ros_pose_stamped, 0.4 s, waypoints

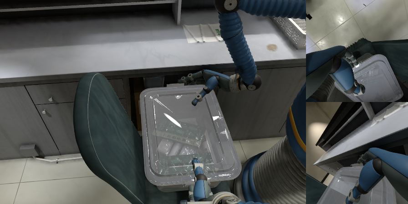R 582 -369 692, 89 23 -40, 20 -97 -12, 154, tips 27 -17 196, 37 167 199, 7 168 200, -22 169 194. L 656 139 749, 1 -95 -32, 0 -32 95, 98, tips 26 -12 198, 37 -136 200, 7 -136 199, -22 -139 194. Camera 834 540 1584, -5 -69 -72, -100 9 -1
right_pose: {position: {x: 0.5818, y: -0.3686, z: 0.6924}, orientation: {x: -0.836, y: -0.052, z: -0.536, w: 0.104}}
right_gripper: {position: 0.1536}
right_thumb: {thumb_x: 0.0267, thumb_y: -0.0175, thumb_z: 0.1963}
right_index: {index_x: 0.0372, index_y: 0.1667, index_z: 0.1985}
right_middle: {middle_x: 0.0069, middle_y: 0.1684, middle_z: 0.1999}
right_ring: {ring_x: -0.0222, ring_y: 0.1689, ring_z: 0.1940}
left_pose: {position: {x: 0.6563, y: 0.1391, z: 0.7491}, orientation: {x: 0.813, y: 0.002, z: 0.004, w: 0.583}}
left_gripper: {position: 0.0980}
left_thumb: {thumb_x: 0.0262, thumb_y: -0.0118, thumb_z: 0.1981}
left_index: {index_x: 0.0372, index_y: -0.1358, index_z: 0.1995}
left_middle: {middle_x: 0.0073, middle_y: -0.1355, middle_z: 0.1993}
left_ring: {ring_x: -0.0221, ring_y: -0.1387, ring_z: 0.1936}

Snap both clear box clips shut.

right_pose: {position: {x: 0.5814, y: -0.3498, z: 0.6912}, orientation: {x: -0.858, y: -0.082, z: -0.502, w: 0.068}}
right_thumb: {thumb_x: 0.0266, thumb_y: -0.0177, thumb_z: 0.1965}
right_index: {index_x: 0.0372, index_y: 0.1674, index_z: 0.1986}
right_middle: {middle_x: 0.0071, middle_y: 0.1680, middle_z: 0.1999}
right_ring: {ring_x: -0.0222, ring_y: 0.1687, ring_z: 0.1932}
left_pose: {position: {x: 0.6555, y: 0.1210, z: 0.7543}, orientation: {x: 0.809, y: 0.001, z: 0.001, w: 0.588}}
left_gripper: {position: 0.1011}
left_thumb: {thumb_x: 0.0263, thumb_y: -0.0122, thumb_z: 0.1981}
left_index: {index_x: 0.0372, index_y: -0.1390, index_z: 0.1995}
left_middle: {middle_x: 0.0073, middle_y: -0.1391, middle_z: 0.1998}
left_ring: {ring_x: -0.0221, ring_y: -0.1385, ring_z: 0.1936}
